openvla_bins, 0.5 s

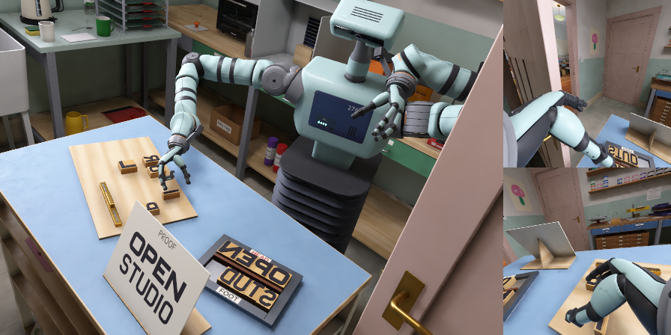R -213 46 1139, 36 91 -20, -81 20 -54, 39, tips 13 4 105, 12 74 106, 5 37 62. L 245 -93 865, -79 60 13, -23 -48 85, 81, tips 13 10 103, 18 -89 104, 3 -89 105. Base. Camera 771, 15 -82 -55

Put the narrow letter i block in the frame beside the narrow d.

103 114 165 126 141 137 123 128 128 128 128 128 128 128 128 128 128 128 128 128 128 128 255 128 128 128 128 128 128 128 128 128 128 128 128
